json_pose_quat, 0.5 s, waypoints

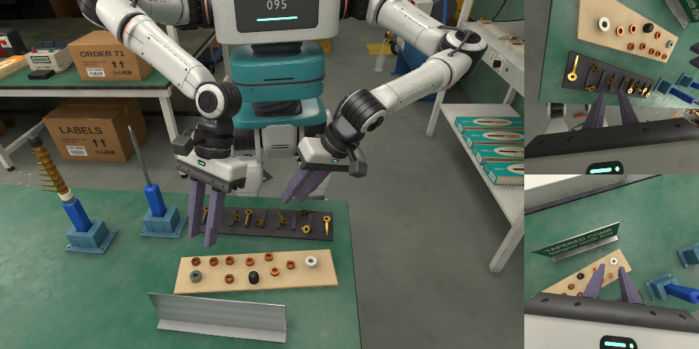R 599 -172 115, 30 -23 -93, -60 -80 0, 33. L 464 13 80, -12 -48 -87, 39 -83 40, 28. Base. Camera 1028 -31 590, -79 -3 -62, 1 100 -6
{"right": {"position": [0.599, -0.172, 0.115], "rotation": [0.061, 0.931, -0.310, 0.183], "gripper": 0.033}, "left": {"position": [0.464, 0.013, 0.080], "rotation": [0.230, 0.951, 0.177, -0.107], "gripper": 0.028}, "base": [0.000, 0.000, 0.000]}

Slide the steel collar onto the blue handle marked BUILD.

{"right": {"position": [0.609, -0.184, 0.081], "rotation": [0.083, 0.893, -0.402, 0.185]}, "left": {"position": [0.465, 0.010, 0.076], "rotation": [0.232, 0.951, 0.178, -0.104]}}
